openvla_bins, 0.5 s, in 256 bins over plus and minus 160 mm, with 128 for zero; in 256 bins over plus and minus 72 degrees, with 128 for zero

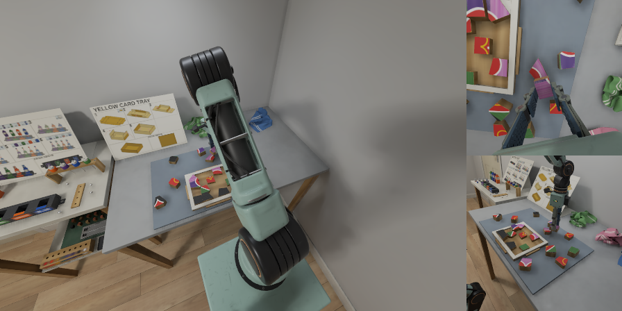R -104 -46 871, 0 65 76, -71 -53 46, 34. Base. Camera 703, 0 -66 -75

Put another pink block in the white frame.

162 178 85 128 70 62 0 128 128 128
